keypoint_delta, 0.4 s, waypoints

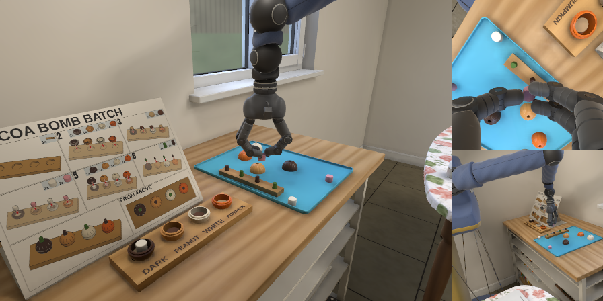R 99 309 734, 0 100 1, -100 0 7, 7, tips 0 -17 158, 15 10 159, -15 16 160. Base. Camera 415, -1 37 93, 100 1 0

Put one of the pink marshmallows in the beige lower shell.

R443500367496500500505500499t500501500i500500500m500499499 B500500500
